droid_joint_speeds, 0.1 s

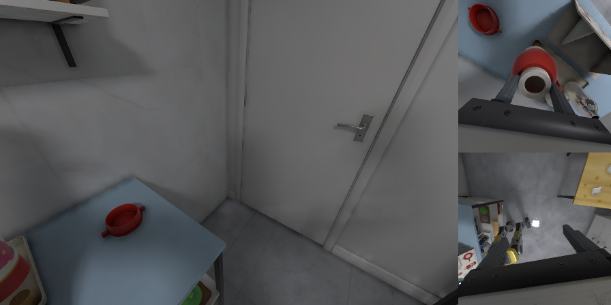R joints -7 129 33 83 -51 113 -165, 345 -397 530, 0 0 -100, 0 -100 0, 110. L joints 68 126 -61 97 -76 99 -112, 153 612 333, 0 0 -100, -100 -6 0, 61. Torso joints 468. Base. Head 16 31. Camera 127 25 564, 82 24 -52, 28 -96 0

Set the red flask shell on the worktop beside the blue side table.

[0.00, 0.00, 0.00, 0.00, 0.00, 0.00, 0.00, 0.00, -0.14, -0.23, 0.35, 0.53, 0.13, 0.02, 0.81, 0.53, -0.001, 0.000, 0.000, 0.00, 0.00, 0.00]
